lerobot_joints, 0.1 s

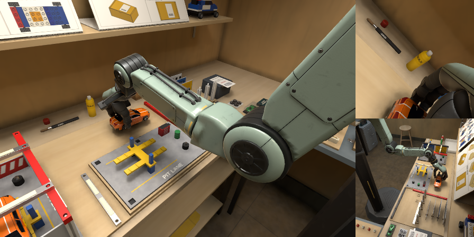R joints 44 12 85 -12 -61 1, 480 -434 867, -14 -14 -98, 69 -72 0, 51, tips 20 20 149, 30 91 150, 8 91 150, -13 50 68. Torso joints 763. Base. Camera 326 148 1292, -6 -82 -57, -100 2 8
{"j1.pos": 44.2, "j2.pos": 12.3, "j3.pos": 85.3, "j4.pos": -12.1, "j5.pos": -60.7, "j6.pos": 0.6, "grip.pos": 45, "thumb_x.pos": 19.8, "thumb_y.pos": 20.3, "thumb_z.pos": 148.5, "index_x.pos": 30.5, "index_y.pos": 90.9, "index_z.pos": 149.8, "middle_x.pos": 8.2, "middle_y.pos": 90.8, "middle_z.pos": 150.2, "ring_x.pos": -13.4, "ring_y.pos": 50.0, "ring_z.pos": 68.3, "t1.pos": 762.6, "forward.pos": 0.0, "left.pos": 0.0, "turn_left.pos": 0.0}

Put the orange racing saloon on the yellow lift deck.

{"j1.pos": 42.5, "j2.pos": 9.4, "j3.pos": 94.1, "j4.pos": -13.0, "j5.pos": -66.8, "j6.pos": 1.0, "grip.pos": 32, "thumb_x.pos": 23.4, "thumb_y.pos": 59.4, "thumb_z.pos": 137.6, "index_x.pos": 28.6, "index_y.pos": 71.0, "index_z.pos": 145.8, "middle_x.pos": 7.9, "middle_y.pos": 70.0, "middle_z.pos": 144.0, "ring_x.pos": -13.4, "ring_y.pos": 51.9, "ring_z.pos": 67.6, "t1.pos": 762.6, "forward.pos": 0.0, "left.pos": 0.0, "turn_left.pos": 0.0}
